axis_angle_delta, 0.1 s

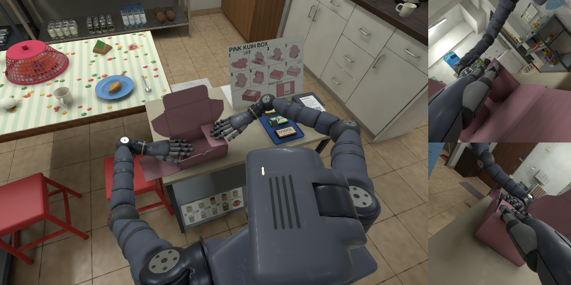R 541 -131 812, -3 36 -93, -8 93 36, 30, tips 55 104 74, 26 142 99, 4 155 100, -17 145 97, -40 123 85. L 534 126 771, -16 -59 -79, 33 72 -61, 30, tips 56 -104 74, 27 -143 97, 4 -154 102, -18 -145 98, -40 -123 85. Base. Camera 2 169 1596, 56 -22 -80, -34 -94 3

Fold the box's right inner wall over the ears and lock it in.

right position: 0.7 -1.9 1.6; rotation: 0.99 0.13 0.00 3.3; gripper: 2.8; thumb: 0.0 0.0 0.0; index: 0.1 0.2 -0.3; middle: 0.0 -0.2 0.2; ring: 0.0 -0.1 0.0; little: 0.0 0.0 -0.1
left position: -0.3 -0.1 -2.2; rotation: 0.40 0.92 0.01 4.1; gripper: 2.8; thumb: -0.1 -0.1 0.0; index: 0.0 0.3 0.4; middle: 0.0 0.0 0.0; ring: 0.0 0.0 0.0; little: 0.0 0.3 0.3
base: 0.0 0.0 0.0
